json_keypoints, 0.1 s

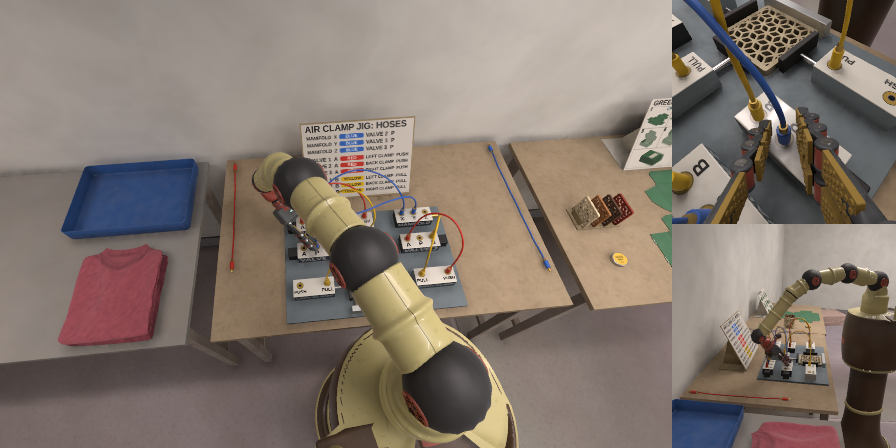R 574 92 83, -61 -41 -68, -56 83 0, 27. Base. Camera 47 176 1108, 49 -15 -86, -29 -96 0
{"arm": {"points": [647.1, 141.5, 164.4, 587.7, 72.8, 82.5, 561.1, 111.6, 82.7]}, "base": [0.0, 0.0, 0.000]}

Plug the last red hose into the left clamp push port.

{"arm": {"points": [647.6, 141.9, 165.9, 588.9, 72.3, 83.9, 561.1, 112.9, 84.2]}, "base": [0.0, 0.1, 0.000]}
